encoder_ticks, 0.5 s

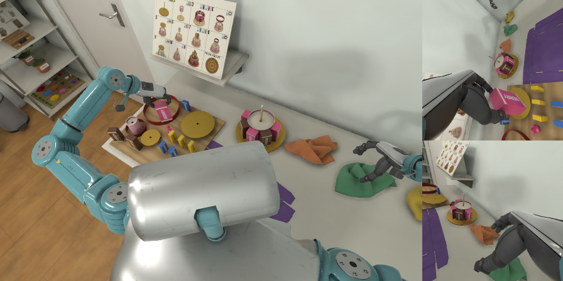R joints 62 92 -55 121 101 -47 24, 421 -319 295, -7 42 -90, 99 17 0, 81, tips 15 -2 124, 21 95 126, 4 95 125. L joints 75 79 -55 100 103 -68 -46, 485 396 319, 22 13 -97, -50 87 0, 26, tips 15 -18 124, 15 -74 125, 6 -45 63. Torso joints 334. Base. Camera -26 -78 990, 49 28 -83, 33 -94 -12
2754,3097,1426,3426,3199,1508,2324,81,15,-2,124,21,95,126,4,95,125,2904,2947,1422,3187,3221,1271,1523,26,15,-18,124,15,-74,125,6,-45,63,334,0,0,2048

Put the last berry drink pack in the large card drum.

2754,3098,1426,3426,3199,1509,2323,82,15,-2,124,21,95,126,4,95,125,2904,2947,1422,3188,3221,1271,1523,11,16,-38,120,17,-56,121,6,-45,63,334,-3,24,1933
